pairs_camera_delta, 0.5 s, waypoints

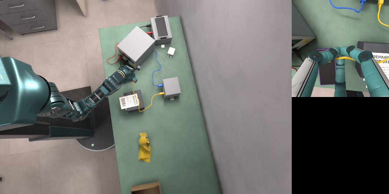R -74 -117 1164, 37 7 93, -20 98 0, 0, tips 0 -6 153, 6 4 153, -7 4 152. Base. Camera 1253, 0 -19 -98

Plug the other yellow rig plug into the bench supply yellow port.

position x=+18 y=-4 z=+1 rotation rx=+0.0 ry=+2.7 rz=+10.1 thumb thumb_x=+0 thumb_y=+13 thumb_z=-7 index index_x=-15 index_y=-9 index_z=-10 middle middle_x=+13 middle_y=-8 middle_z=-9 | base forward=+0 left=+0 turn_left=+0.0
